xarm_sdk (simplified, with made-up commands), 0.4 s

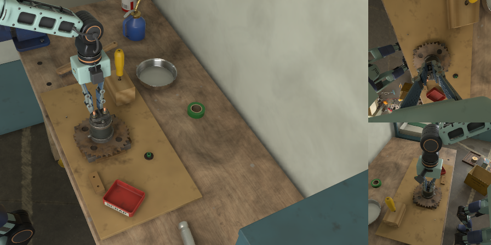R 462 89 148, -1 -5 -100, 100 5 -2, 16. Camera 225 -786 1125, 35 55 -76, 89 -46 8
arm.set_servo_cartesian([462.4, 89.2, 147.8, -179.0, 3.0, 93.2])
arm.set_gripper_position(99)

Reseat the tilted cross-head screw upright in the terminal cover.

arm.set_servo_cartesian([462.4, 89.1, 147.7, -179.0, 3.0, 93.2])
